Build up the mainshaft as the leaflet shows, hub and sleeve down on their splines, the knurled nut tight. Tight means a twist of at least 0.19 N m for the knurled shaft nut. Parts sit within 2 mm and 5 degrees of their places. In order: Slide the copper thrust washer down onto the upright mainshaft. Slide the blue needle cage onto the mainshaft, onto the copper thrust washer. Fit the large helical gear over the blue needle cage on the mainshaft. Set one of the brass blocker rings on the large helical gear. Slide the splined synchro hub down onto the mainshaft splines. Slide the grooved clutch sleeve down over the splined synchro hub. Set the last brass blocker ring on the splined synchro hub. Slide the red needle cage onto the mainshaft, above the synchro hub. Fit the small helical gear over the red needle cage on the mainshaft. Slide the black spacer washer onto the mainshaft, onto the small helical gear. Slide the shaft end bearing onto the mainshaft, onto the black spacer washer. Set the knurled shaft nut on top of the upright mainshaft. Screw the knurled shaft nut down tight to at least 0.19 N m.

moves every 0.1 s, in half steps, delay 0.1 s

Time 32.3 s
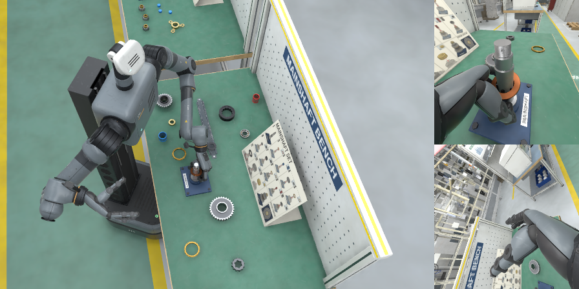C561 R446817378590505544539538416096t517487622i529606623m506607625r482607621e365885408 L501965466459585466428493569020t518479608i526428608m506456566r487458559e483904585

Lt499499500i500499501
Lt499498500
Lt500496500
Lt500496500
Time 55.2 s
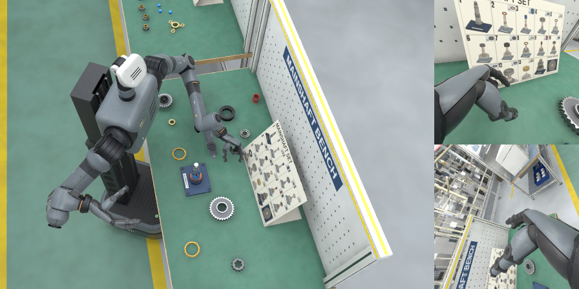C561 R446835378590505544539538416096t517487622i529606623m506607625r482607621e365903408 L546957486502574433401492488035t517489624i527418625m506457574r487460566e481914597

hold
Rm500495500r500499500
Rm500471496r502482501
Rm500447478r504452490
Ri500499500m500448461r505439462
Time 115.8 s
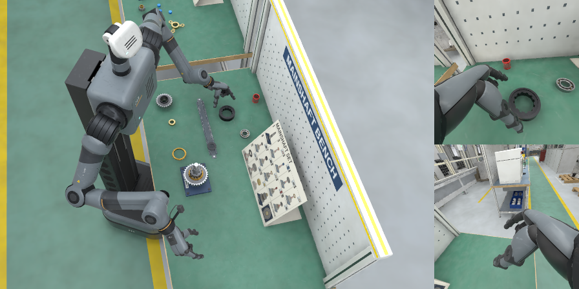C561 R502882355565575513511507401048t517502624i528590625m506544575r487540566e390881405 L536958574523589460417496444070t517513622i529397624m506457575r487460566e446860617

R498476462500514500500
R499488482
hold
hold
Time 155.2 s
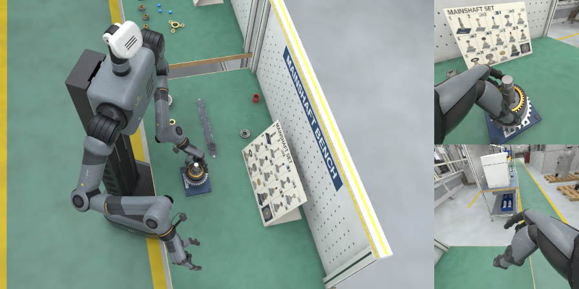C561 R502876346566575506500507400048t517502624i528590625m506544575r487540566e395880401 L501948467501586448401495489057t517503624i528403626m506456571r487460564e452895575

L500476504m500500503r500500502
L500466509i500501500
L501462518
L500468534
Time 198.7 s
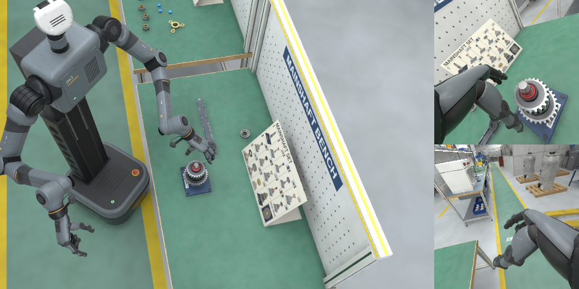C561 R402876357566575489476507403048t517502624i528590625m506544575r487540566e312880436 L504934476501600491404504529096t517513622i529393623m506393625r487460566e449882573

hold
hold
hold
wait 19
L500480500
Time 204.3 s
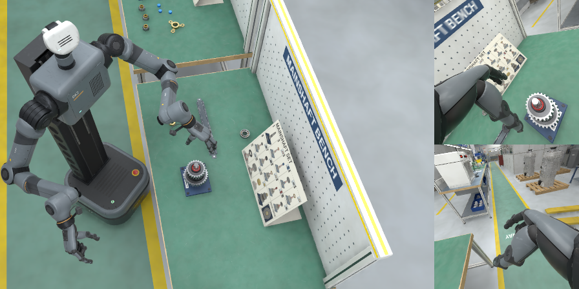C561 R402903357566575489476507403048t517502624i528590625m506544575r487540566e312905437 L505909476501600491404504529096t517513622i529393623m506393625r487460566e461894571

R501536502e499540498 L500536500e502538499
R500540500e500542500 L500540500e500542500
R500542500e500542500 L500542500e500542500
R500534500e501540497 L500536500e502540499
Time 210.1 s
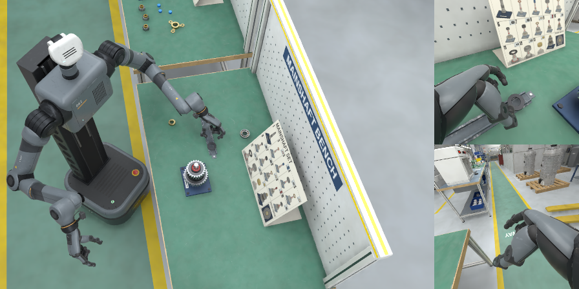C561 R402916357566575489476507403048t517502624i528590625m506544575r487540566e312920436 L520963518497584446400494496032t517487610i527421611m506456575r487460567e430924604

L496544477
L499538494
L497530499
L498520501
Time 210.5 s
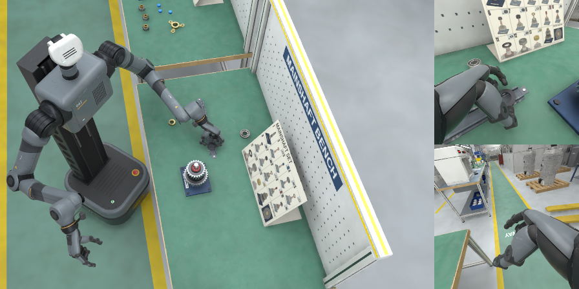C561 R402916357566575489476507403048t517502624i528590625m506544575r487540566e312920436 L520972512497584446400494496032t517487610i527421611m506456575r487460567e429927598

L500510500
L500504500
hold
L500502500498500501500
hold
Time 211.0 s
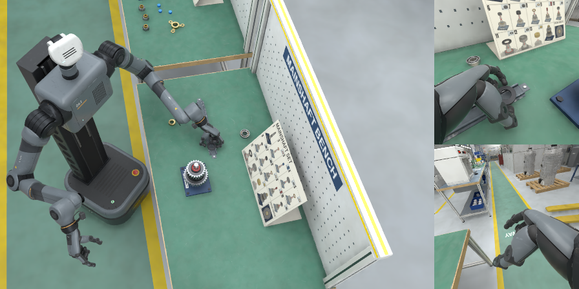C561 R402916357566575489476507403048t517502624i528590625m506544575r487540566e312920436 L520974512497584446400494496032t517487610i527421611m506456575r487460566e428928597

Lr500500501
Lt500497498i500503498
Lt500495498i500505498
hold
Lt500495499i500504499
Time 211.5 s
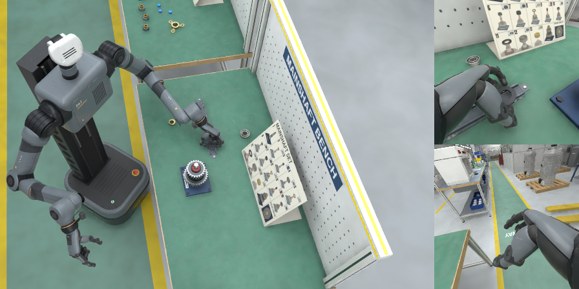C561 R402916357566575489476507403048t517502624i528590625m506544575r487540566e312920436 L520974512497584446400494496028t517484608i527423609m506456575r487460566e428928598

Lt500496500i500505500
Lt500499500i500501500
Lt500497499i500504499m500500498r500500498
Lt500496499i500505498m500500497r500500497
Lt500494499i499506498m500500497r500500497
Lm500500497r500500497
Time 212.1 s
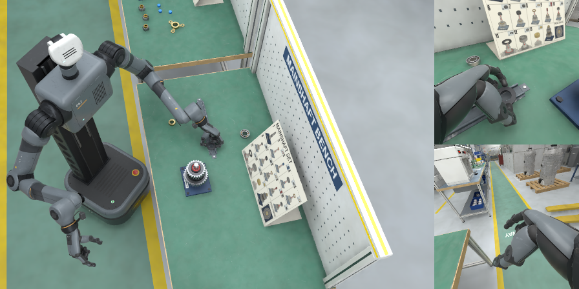C561 R402916357566575489476507403048t517502624i528590625m506544575r487540566e312920436 L520974512497584445400494496025t517482608i526426609m506456573r487460564e428928598

Lt500493499i499507498m500500497r500500497
Lm500500497r500500497
hold
L500496500m500500497r500500497
L500488500
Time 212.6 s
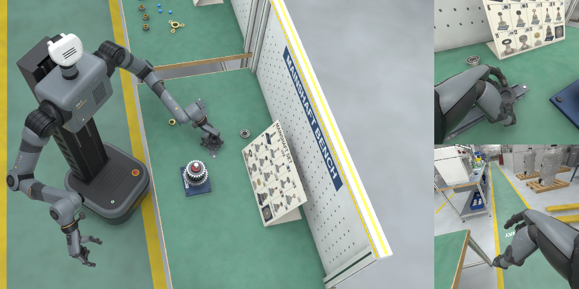C561 R402916357566575489476507403048t517502624i528590625m506544575r487540566e312920436 L520974512497584445400494496024t517482608i526426609m506456569r487460561e428928598

L500480500t501494499i499506498m500500497r500499498
L500476500t502496499i500504499m500500497
L500470500t502497499i500503499m500500499r500498500e508490511
L500466500m500500501r500499501
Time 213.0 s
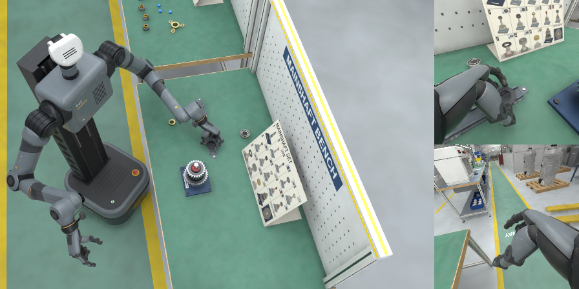C561 R402916357566575489476507403048t517502624i528590625m506544575r487540566e312920436 L520971512497584445400494496024t516482608i526426609m506456565r487459558e429927598

L500468500m500500502
L501474502m500500502r500500501
L500482500
hold
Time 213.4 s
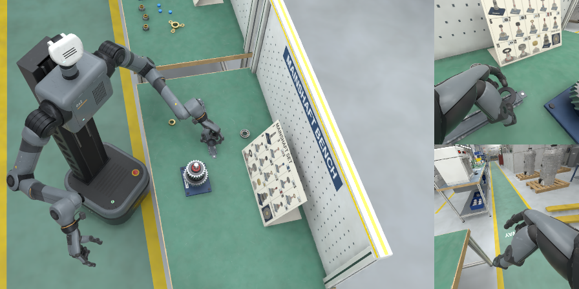C561 R402916357566575489476507403048t517502624i528590625m506544575r487540566e312920436 L520964512497584445400494496024t517482608i526426609m506456566r487458559e430926600

hold
hold
L498482496
L495462491500502500500
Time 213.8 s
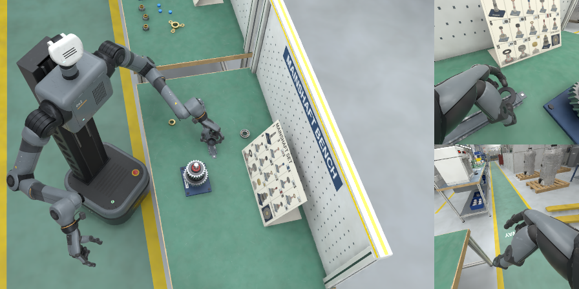C561 R402916357566575489476507403048t517502624i528590625m506544575r487540566e312920436 L520963512496584446400493496024t517482608i526426609m506456567r487458559e430925600

L492440482502502499500
L488426474503504501500
L486420467503506501500
L482420459503506501500i499504498e538484486
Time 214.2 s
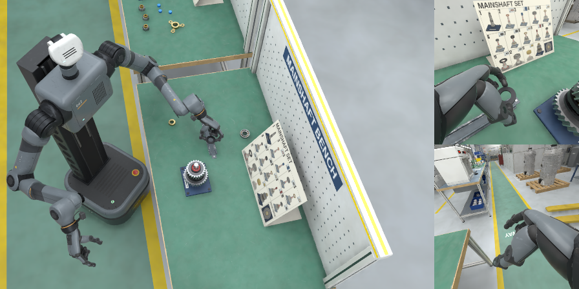C561 R402916357566575489476507403048t517502624i528590625m506544575r487540566e312920436 L518949507495584446400494499024t517482608i526426609m506456567r487458559e434924600

L479424452504508500500i500504499
L475432445504510500500t500496499
L472444436505512502500i499505499m500500499r500500499
L468456429507512501500t500495499i499506498m500499498r500500498
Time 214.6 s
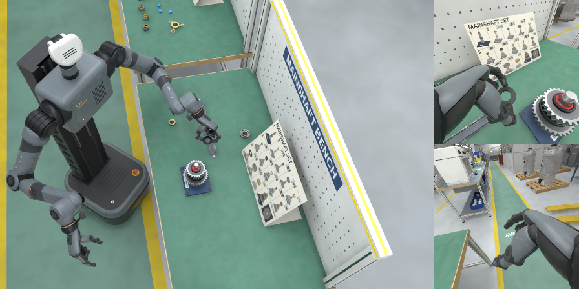C561 R402916357566575489476507403048t517502624i528590625m506544575r487540566e312920436 L513933496492586449400494504024t517482608i526426609m506456567r487458559e442921595

L466472425506512499500t501494499
L467488427505512502500i499507498m500500498r500499498
L474500444504510503500m500500498
L483504464502506499500t501496499i499505498
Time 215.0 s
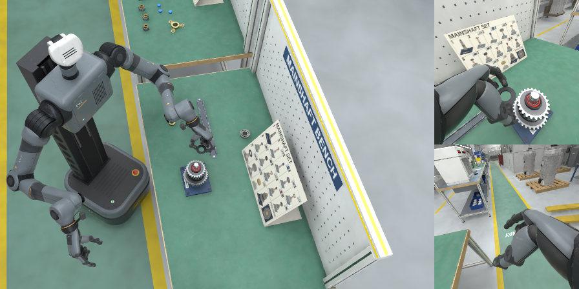C561 R402917357566575489476507403048t517502624i528590625m506544575r487540566e312920436 L505928481487588455401493513025t517482608i526426609m506455565r486457557e449920584

L493504483
L497500495t501497499i500503499m500500502r500501501
Lr500501502
Lm500501503r500501503
hold
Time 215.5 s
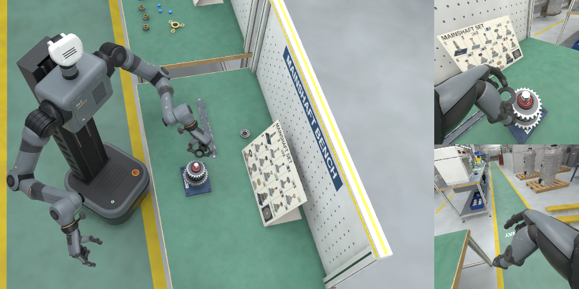C561 R402916357566575489476507403048t517502624i528590625m506544575r487540566e312920436 L504929477487589455401493515025t517482608i526426609m506455565r487458557e450920580

hold
hold
L497500486
L491500471e511494478
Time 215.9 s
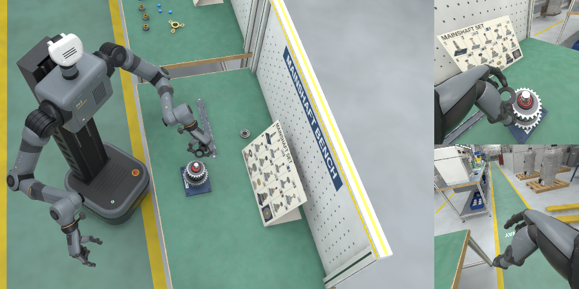C561 R402916357566575489476507403048t517502624i528590625m506544575r487540566e312920436 L504929477487589455401493514024t517482608i526426609m506456567r487458559e450920580

L488498461502500499500
L489500458
L490504462
L492510473
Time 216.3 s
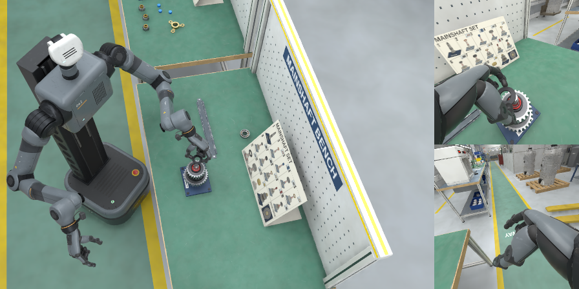C561 R402917357566575489476507403048t517502624i528590625m506544575r487540566e312920436 L501929468487589456401493515024t517482608i526426609m506456567r487458559e452919574

L494516485
L496522493
L499520498
L500516500
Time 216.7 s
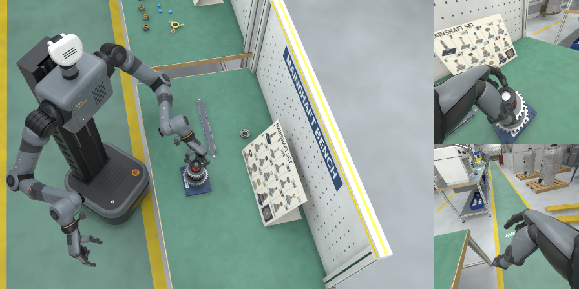C561 R402916357566575489476507403048t517502624i528590625m506544575r487540566e312920436 L500933465487589456401493515024t517482608i526426609m506456567r487458560e452920571

hold
L500502500
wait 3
L500504500
L499508498499500498500
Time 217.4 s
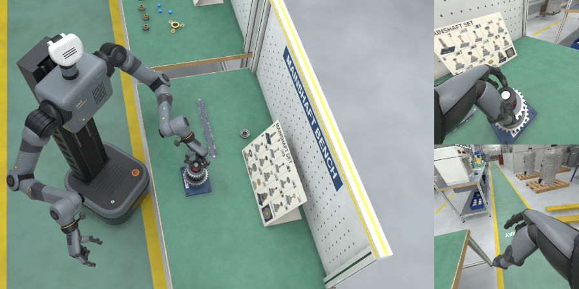C561 R402916357566575489476507403048t517502624i528590625m506544575r487540566e312920436 L500935465487589456401493515024t517482608i526426609m506456567r487458559e451921571

L499510498
L500510500
L501514502
L500518500
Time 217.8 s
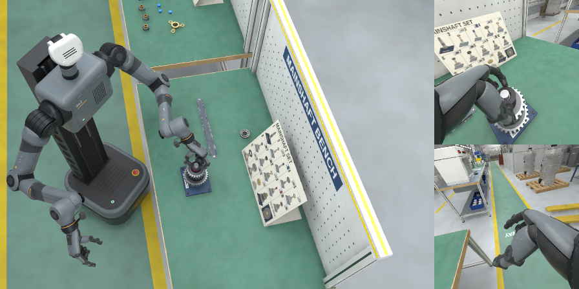C561 R402916357566575489476507403048t517502624i528590625m506544575r487540566e312920436 L500937465488589456401494515024t517482608i526426609m506456567r487458559e450921571

L500518500
L500516500
hold
hold
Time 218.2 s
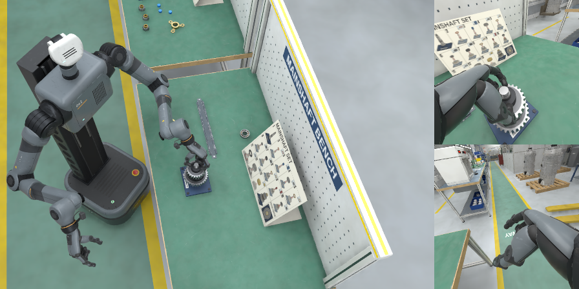C561 R402916357566575489476507403048t517502624i528590625m506544575r487540566e312920436 L500941465488589456401494515024t517482608i526426609m506456567r487458559e449922572

hold
Lt501499500i500502500
Lt499500500i500501500
Lt500501500i500499500
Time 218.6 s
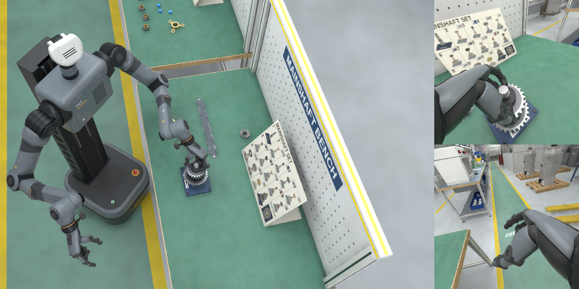C561 R402916357566575489476507403048t517502624i528590625m506544575r487540566e312920436 L500941465488589456401494515024t517482608i526426609m506456567r487458559e449922572

Lt500502500i500498500
Lt500503500i500497500
Lt500506503i500494503m500500502r500501502
Lt500510510i500493509m500500505r500501504
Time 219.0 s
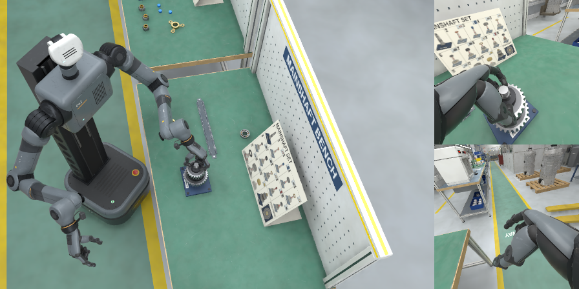C561 R402916357566575489476507403048t517502624i528590625m506544575r487540566e312920436 L500941465488589456401494515027t517484608i527424609m506456567r487458559e449922572

Lm500500506r500501505
Li500495506m500500505r500501504
Lt500501502m500500503r500500503
L499494503m500500502r500500502
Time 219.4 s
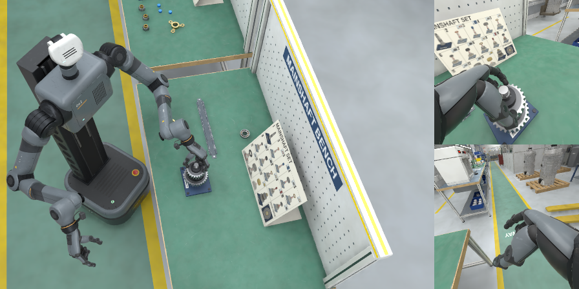C561 R402916357566575489476507403048t517502624i528590625m506544575r487540566e312920436 L500941465488589456401494515041t517494618i527416619m506456573r487460565e449922572

L500484504m500500502
L502472508
L504464511
L507464521
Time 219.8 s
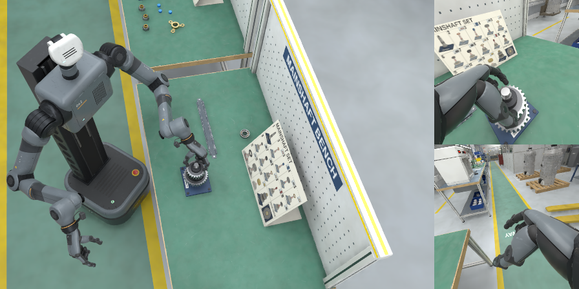C561 R402916357566575489476507403048t517502624i528590625m506544575r487540566e312920436 L501937466488589455401494515042t517493618i527414620m506456575r487460567e450922572

L512472539e509488529
L513482545
L510492535
L507498521
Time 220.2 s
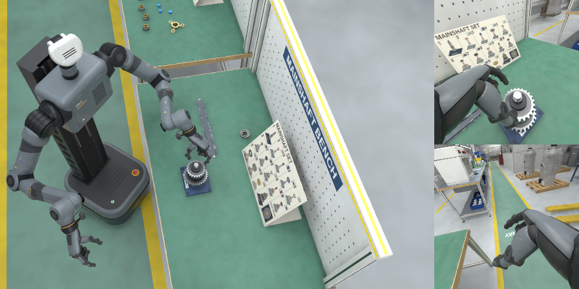C561 R402916357566575489476507403048t517502624i528590625m506544575r487540566e312920436 L503931473488589455401494514042t517493618i527414620m506456575r487460567e451920578

hold
L500500500502500499500
L500500500
hold
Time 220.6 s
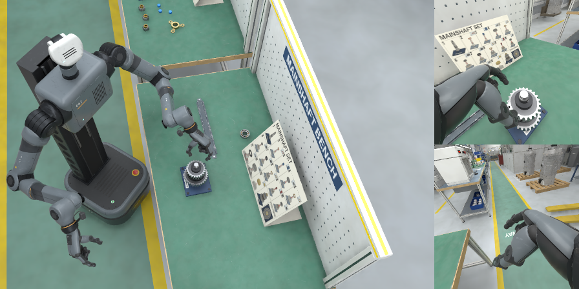C561 R402916357566575489476507403048t517502624i528590625m506544575r487540566e312920436 L504931475488589456401494515042t517493618i527414620m506456575r487460567e451920580

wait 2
Lt500502501i500497502
Lt500507504i501491505
Lt500513504i501488504
Lt500515502i501486501
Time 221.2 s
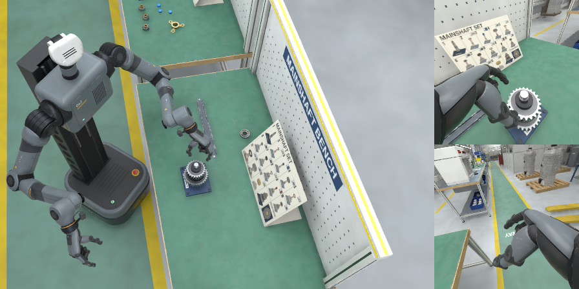C561 R402916357566575489476507403048t517502624i528590625m506544575r487540566e312920436 L504931476489589456401494514047t517496620i528409623m506456575r487460567e451919580

Lt500512500
hold
Li500499500
hold
L501500502t500497501i499507501
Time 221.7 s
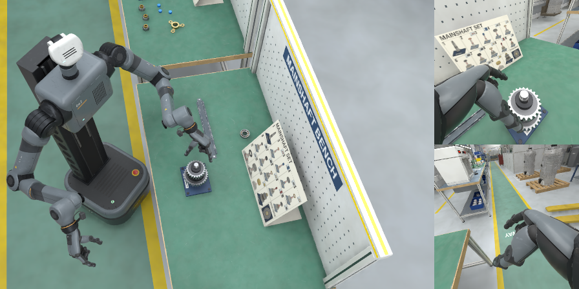C561 R402916357566575489476507403048t517502624i528590625m506544575r487540566e312920436 L504931476489589456401494514071t516513622i529395624m506456575r487460567e451919579

L512498514498496501500t500492502i499512502
L526496531498492501500t500489502i499511501
L541496553497486499500t500490501i499504500
L554498569497480499500t500496500i500503500
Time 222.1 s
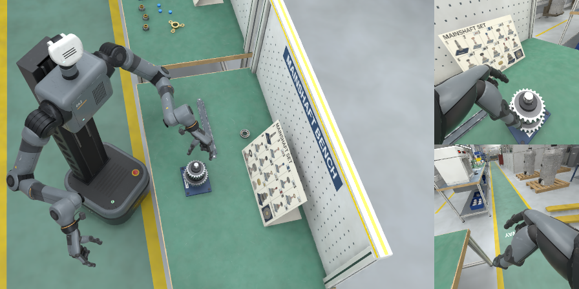C561 R402917357566575489476507403048t517502624i528590625m506544575r487540566e312920436 L506930479489589455401494512058t517505624i528406625m506456575r487460567e450919581

L560500576497476499500t500497500i500503500
L564502579495474498500t500497500i500503500e489496538
L564508579495474498500t500497500i500502500e488496536
L564512579495472498500t500501500i500499500e488498527
